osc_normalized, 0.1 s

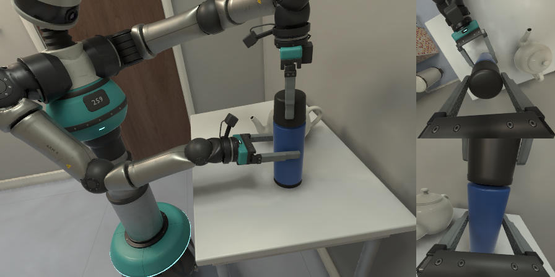R 528 239 121, 65 74 -17, 75 -66 0, 72. L 528 240 238, 0 0 -100, -45 90 0, 73. Camera 752 -246 512, -61 58 -55, 75 64 -16

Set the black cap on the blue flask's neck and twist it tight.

[0.000, 0.000, 0.000, 0.000, 0.000, 0.000, -0.58, 0.000, 0.000, 0.000, 0.000, 0.000, 0.000, -1.00]
